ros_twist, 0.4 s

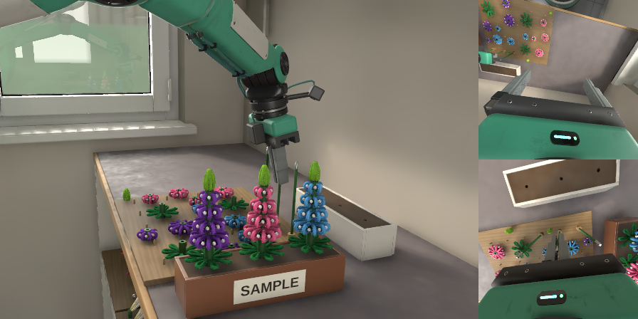R 711 -280 120, 21 -3 -98, -3 -100 2, 4. L 626 62 431, 0 0 -100, 0 100 0, 110. Base. Camera 315 -996 358, 38 89 -25, 92 -39 2

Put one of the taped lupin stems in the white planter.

right_twist: {linear: {x: 0.017, y: -0.013, z: 0.066}, angular: {x: 0.00, y: 0.00, z: 0.00}}
right_gripper: {position: 0.000}
left_twist: {linear: {x: 0.000, y: 0.000, z: 0.000}, angular: {x: 0.00, y: 0.00, z: 0.00}}
left_gripper: {position: 0.110}
cmd_vel: {linear: {x: 0.000, y: 0.000}, angular: {z: 0.000}}
